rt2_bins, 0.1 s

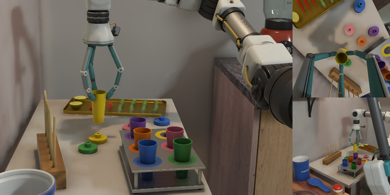R 511 -500 928, 1 -1 -100, -26 97 -1, 36, tips 0 -23 198, 21 12 199, -21 13 199. Camera 657 807 1301, -20 -94 -28, -98 21 1

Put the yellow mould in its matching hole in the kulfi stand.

0 115 140 131 128 128 128 224 128 128 128 128 128 128 128 128 128
